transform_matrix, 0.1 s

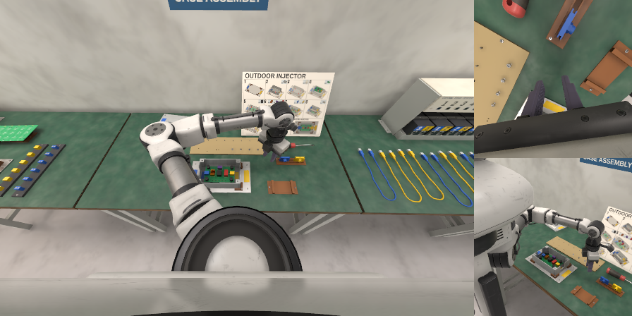R 638 -138 78, 1 0 -100, -73 -68 0, 30. Base. Head 0 55. Camera 242 0 630, 57 0 -82, 0 -100 0
matrix: 0.685 -0.729 0.005 0.638 -0.729 -0.685 0.000 -0.138 0.003 -0.004 -1.000 0.078; gripper: 0.030
base: 0.000 0.000 0.000
head: 0.001 0.960

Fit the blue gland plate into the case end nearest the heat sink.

matrix: 0.321 -0.947 0.003 0.647 -0.947 -0.321 -0.010 -0.180 0.011 0.000 -1.000 0.069
head: -0.001 0.959
